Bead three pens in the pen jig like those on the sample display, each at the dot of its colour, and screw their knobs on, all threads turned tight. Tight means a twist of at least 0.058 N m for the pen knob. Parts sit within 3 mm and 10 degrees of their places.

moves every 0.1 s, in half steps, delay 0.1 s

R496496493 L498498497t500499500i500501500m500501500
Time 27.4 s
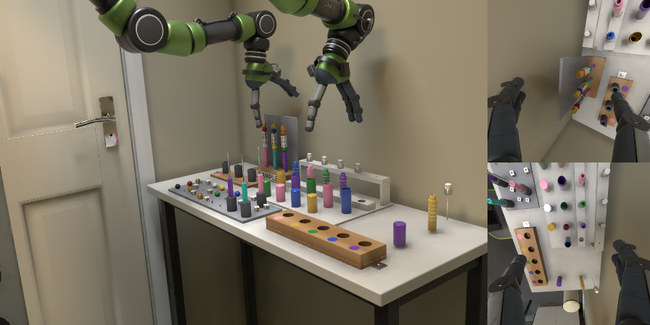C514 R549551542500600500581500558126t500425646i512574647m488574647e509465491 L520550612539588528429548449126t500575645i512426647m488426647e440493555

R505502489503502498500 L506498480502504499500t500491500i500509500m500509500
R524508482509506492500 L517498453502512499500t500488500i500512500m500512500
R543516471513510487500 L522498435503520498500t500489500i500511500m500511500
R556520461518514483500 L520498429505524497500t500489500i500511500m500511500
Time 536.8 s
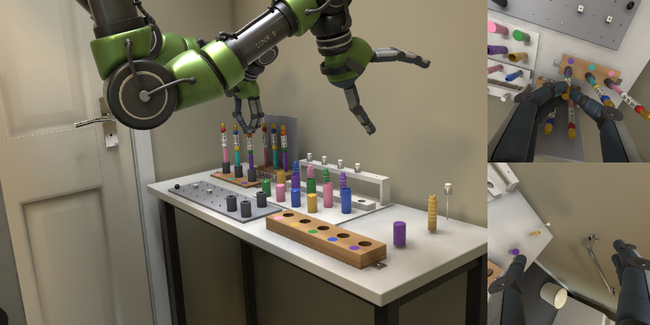C514 R567531483577558526561421495126t500425646i512574647m488574647e460519441 L499564610501600500420501561001t500509645i512490646m488490647e438496558

L496498501500480500500
hold
hold
hold
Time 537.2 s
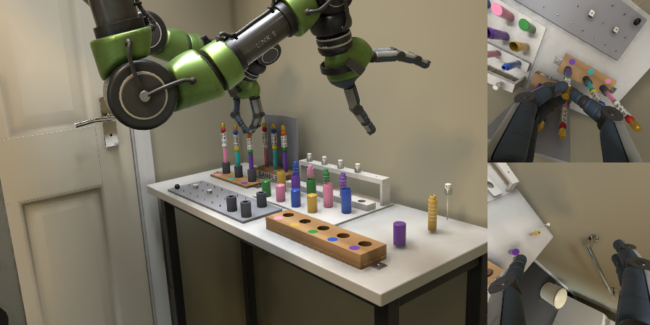C514 R567531483577558526561421495126t500425646i512574647m488574647e460519441 L499564611500600500415500553001t500509645i512490646m488490647e439494559

L499498498500486500500
L499498498500474500500t500494497i500504498m500505497
L499498498500462500500t500502499i500498500m500499499
L497498499500458500500t500508500i500494500m500494500
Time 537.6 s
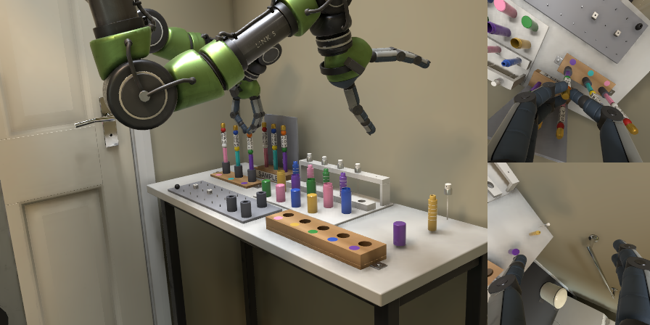C514 R567531483577558526561421495126t500425646i512574647m488574647e460519441 L499564611500600500410500543003t500509645i512490646m488489646e440492560

L496498498500456500500t500508500i500494500m500494500
L496498498500458500500t500508501i500494501
L496498498500466500500t500503500i500497500
L496498498498474501500i500499500
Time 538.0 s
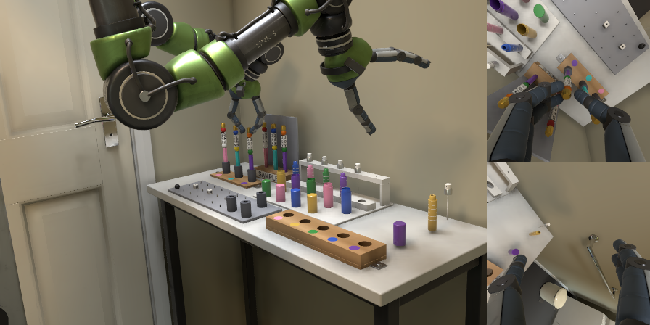C514 R567531483577558526561421495126t500425646i512574647m488574647e460519441 L499564610500600500402500521017t500518645i512484647m488484646e443488563

L496498498498484501500t500499500
L497496499
hold
Lm500501500
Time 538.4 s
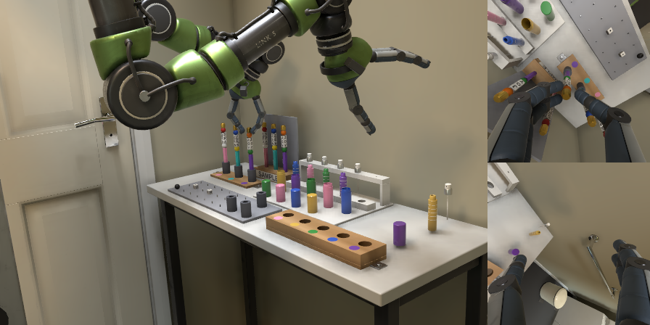C514 R567531483577558526561421495126t500425646i512574647m488574647e460519441 L499564610500600500401500514017t500517645i512483646m488483646e444486564

hold
hold
L498498501502540499500
L500498500502580499500
L500500500502612499500
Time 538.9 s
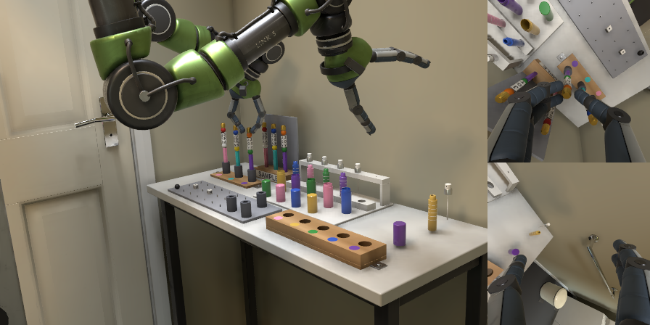C514 R567531483577558526561421495126t500425646i512574647m488574647e460519441 L499564611500600500405500530016t500517645i512483646m488484646e443489562

L500498500500622500500
L498498501500624500500
L498498501501626502500
L498498501503626501500
